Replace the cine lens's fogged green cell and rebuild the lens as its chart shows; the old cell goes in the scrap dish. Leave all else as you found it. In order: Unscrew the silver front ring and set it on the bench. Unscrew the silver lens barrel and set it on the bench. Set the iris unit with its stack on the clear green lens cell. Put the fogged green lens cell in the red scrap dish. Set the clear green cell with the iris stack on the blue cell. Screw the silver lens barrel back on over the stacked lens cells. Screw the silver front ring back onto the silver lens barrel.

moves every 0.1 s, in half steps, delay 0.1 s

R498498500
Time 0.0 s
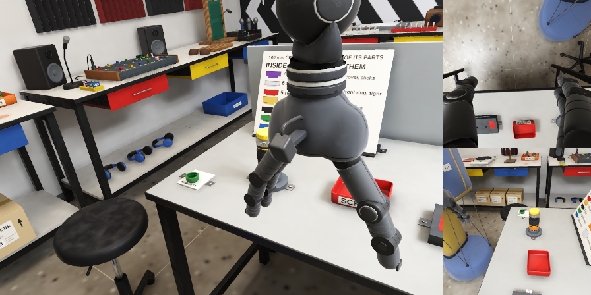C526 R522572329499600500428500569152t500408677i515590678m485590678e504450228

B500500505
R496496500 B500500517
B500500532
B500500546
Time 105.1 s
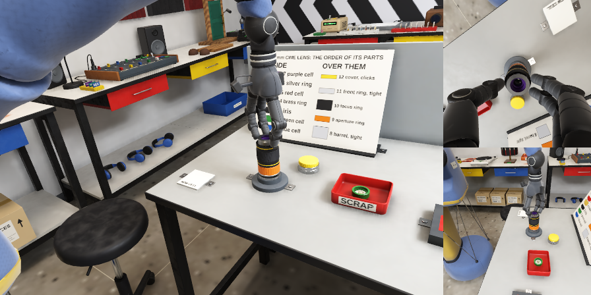C526 R520584431499600499459500591050t500463677i515536678m485536678e538461330

R498496498500404498500
R496496500502404500500e494490502
R498496500502406500500
R500498498500406500500e496494506
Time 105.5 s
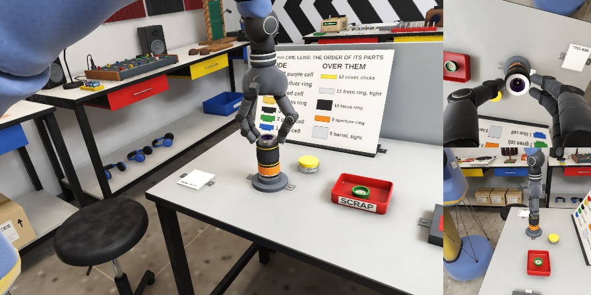C526 R520584431499600499409499541050t500463677i515535678m485536678e536458330

R498496500500404500500
R498498502500404500500
R496496500502404500500
R496494500502404500500
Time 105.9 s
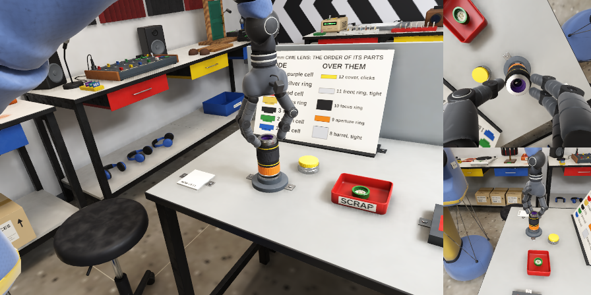C526 R521584431499600499405499469050t500463677i515535678m485536678e535455332

R498496498500406500500e494490506
R498498500500406498500
R496498500502404500500
R494496500502404500500
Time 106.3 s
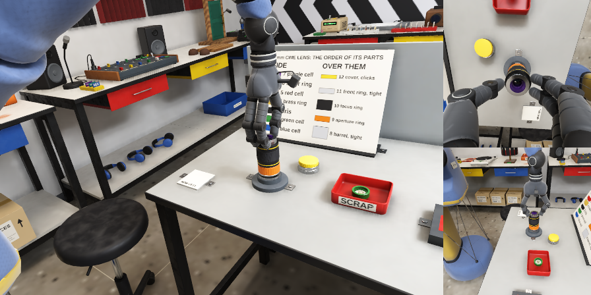C526 R521584431500600499449499414050t500463677i515535678m485536678e532450333

R496496498500404500500
R496496498500404500500e490486508
R496496500500406500500
R498498498502406500500
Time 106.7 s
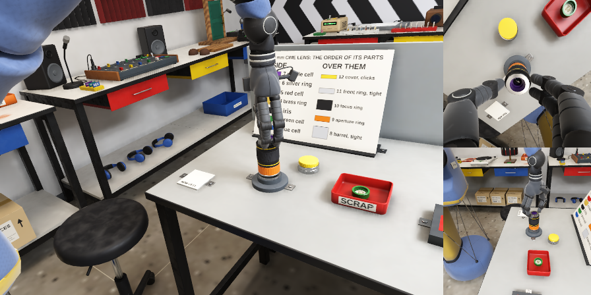C526 R520584431499600499520499402050t500463677i515535678m485536678e529445335

R496496498502404500500
R496496496500404500500
R496496498500404500500e488484510
R496496498500404500500
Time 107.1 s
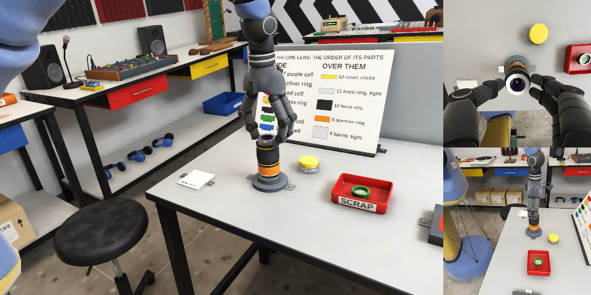C526 R520584431500600499580500440050t500463677i515535678m485536678e526440337

R498498498500406500500
R498496498500430500500
R498496498500468500500
hold
